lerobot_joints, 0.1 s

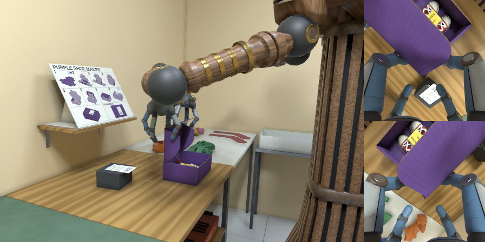R joints 48 85 -102 115 81 -68 67, 625 -126 217, 7 21 -98, 100 1 8, 94, tips 0 -57 179, 57 0 179, 0 57 179, -57 0 179. L joints 48 69 -91 115 71 -85 66, 620 104 217, 8 -20 -98, -100 -1 -8, 94, tips 0 57 179, 57 -1 179, 0 -57 178, -57 0 179. Torso joints 396. Base. Camera 80 1184 471, 37 -91 -16, -92 -38 3
{"right_j1.pos": 48.0, "right_j2.pos": 85.3, "right_j3.pos": -102.4, "right_j4.pos": 114.8, "right_j5.pos": 80.7, "right_j6.pos": -68.1, "right_j7.pos": 66.8, "right_grip.pos": 48, "right_thumb_x.pos": 0.0, "right_thumb_y.pos": -57.0, "right_thumb_z.pos": 178.8, "right_index_x.pos": 57.2, "right_index_y.pos": -0.1, "right_index_z.pos": 179.1, "right_middle_x.pos": 0.0, "right_middle_y.pos": 57.0, "right_middle_z.pos": 178.9, "right_ring_x.pos": -57.1, "right_ring_y.pos": -0.5, "right_ring_z.pos": 179.0, "left_j1.pos": 47.7, "left_j2.pos": 69.0, "left_j3.pos": -91.0, "left_j4.pos": 115.1, "left_j5.pos": 71.0, "left_j6.pos": -85.3, "left_j7.pos": 66.3, "left_grip.pos": 48, "left_thumb_x.pos": 0.0, "left_thumb_y.pos": 56.6, "left_thumb_z.pos": 178.8, "left_index_x.pos": 56.6, "left_index_y.pos": -0.5, "left_index_z.pos": 178.8, "left_middle_x.pos": -0.1, "left_middle_y.pos": -56.8, "left_middle_z.pos": 178.5, "left_ring_x.pos": -56.9, "left_ring_y.pos": 0.1, "left_ring_z.pos": 178.8, "t1.pos": 396.3, "forward.pos": 0.0, "left.pos": 0.0, "turn_left.pos": 0.0}

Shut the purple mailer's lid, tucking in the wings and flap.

{"right_j1.pos": 49.3, "right_j2.pos": 85.2, "right_j3.pos": -103.1, "right_j4.pos": 117.9, "right_j5.pos": 76.8, "right_j6.pos": -67.1, "right_j7.pos": 69.3, "right_grip.pos": 48, "right_thumb_x.pos": 0.0, "right_thumb_y.pos": -56.7, "right_thumb_z.pos": 178.7, "right_index_x.pos": 57.3, "right_index_y.pos": 0.3, "right_index_z.pos": 179.1, "right_middle_x.pos": 0.1, "right_middle_y.pos": 57.4, "right_middle_z.pos": 178.9, "right_ring_x.pos": -57.1, "right_ring_y.pos": -0.5, "right_ring_z.pos": 178.9, "left_j1.pos": 49.1, "left_j2.pos": 68.4, "left_j3.pos": -92.0, "left_j4.pos": 117.9, "left_j5.pos": 68.3, "left_j6.pos": -84.7, "left_j7.pos": 67.7, "left_grip.pos": 48, "left_thumb_x.pos": 0.0, "left_thumb_y.pos": 57.1, "left_thumb_z.pos": 178.7, "left_index_x.pos": 56.8, "left_index_y.pos": -0.2, "left_index_z.pos": 178.8, "left_middle_x.pos": -0.1, "left_middle_y.pos": -56.9, "left_middle_z.pos": 178.4, "left_ring_x.pos": -57.0, "left_ring_y.pos": 0.1, "left_ring_z.pos": 178.7, "t1.pos": 396.3, "forward.pos": -0.1, "left.pos": -0.1, "turn_left.pos": 0.0}
